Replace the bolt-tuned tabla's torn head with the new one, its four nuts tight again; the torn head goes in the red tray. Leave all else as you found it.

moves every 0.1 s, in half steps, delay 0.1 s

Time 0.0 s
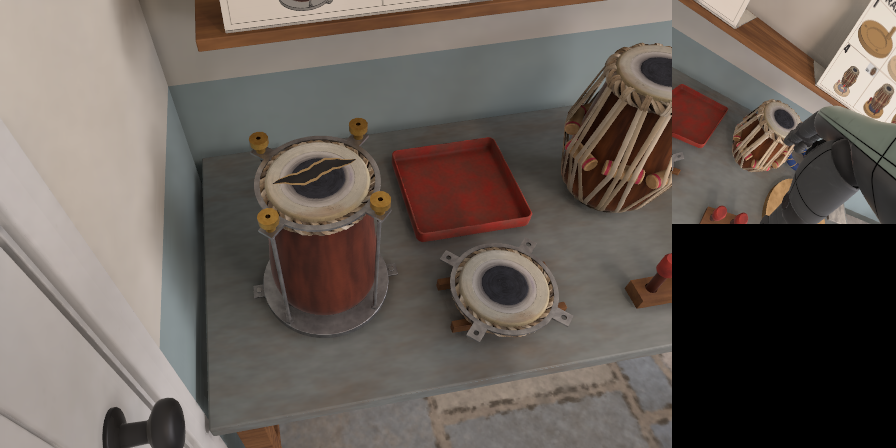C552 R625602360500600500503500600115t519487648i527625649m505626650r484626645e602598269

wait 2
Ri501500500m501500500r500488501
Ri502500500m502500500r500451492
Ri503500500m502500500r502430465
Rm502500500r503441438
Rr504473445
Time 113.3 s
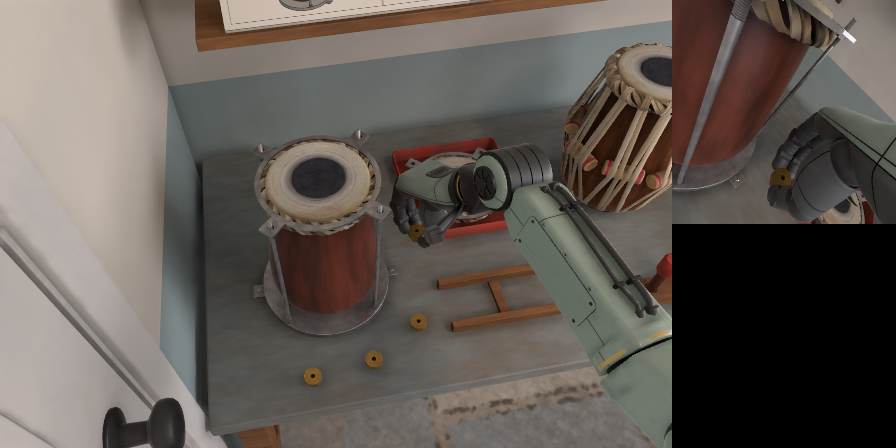C552 R528670379500600501446500584018t520538648i531574650m508575649r486551568e577610275

R491390534497440499500
R491386534498438501500
R490392532498438501500
R489400531498438501500
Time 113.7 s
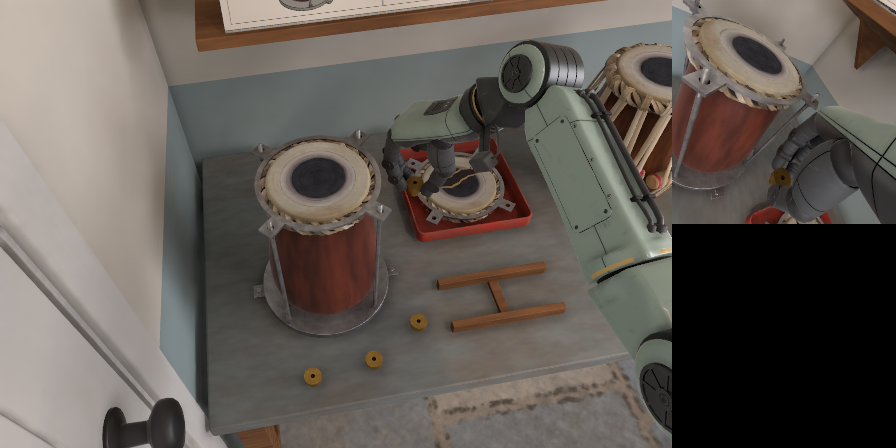C552 R526647386500600501415500552018t520538648i531574649m508574649r486552567e574606292

R487410527497438499500
R482422523497440499500
R466432518498442501500
R440436511498444501500
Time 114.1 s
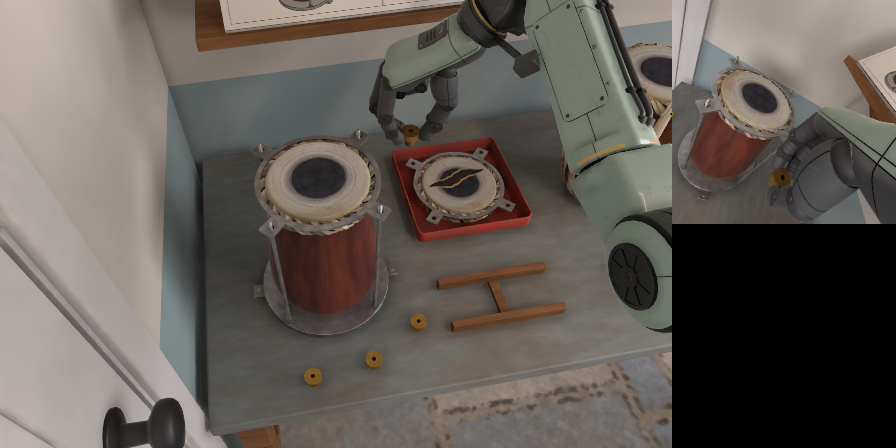C552 R523627391500600501400500508018t520538648i531574649m508574649r486552567e571595313

R426450505497450499500
R427478498499458498500
R445502495500470500500
R473518496
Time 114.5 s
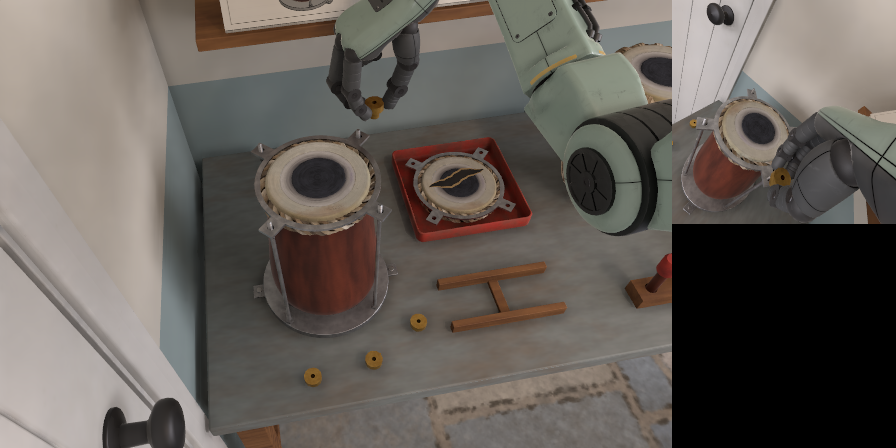C552 R508618392501600500405501469018t520538648i531574649m508574649r486552567e561582327

R493520499
R500510500
hold
hold
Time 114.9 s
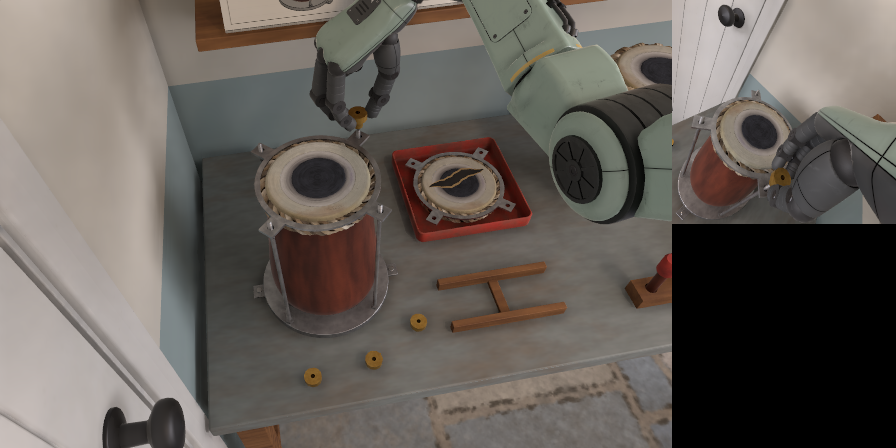C552 R505621392500600500407500464018t520538648i531574649m508574649r486552567e558581328

hold
R502506499
R504510500
R503510501
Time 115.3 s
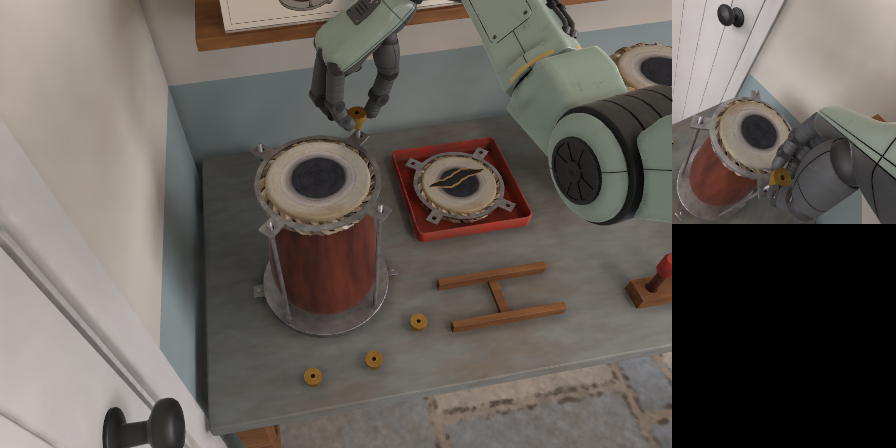C552 R504622392500600500407500464018t520538648i531574649m508574649r486552567e558581328

R500510500
R500512500
R500510500
R500508500t500517495
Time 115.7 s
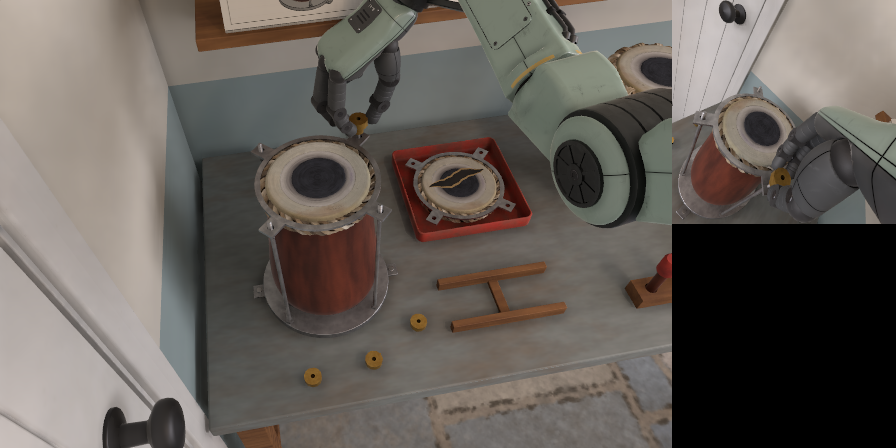C552 R505624392500600500407500464018t520538648i531574649m508574649r486552567e559581328

R502508499500504500500
R502504499500532500500
R502502499500564500500
R501502497500578500500
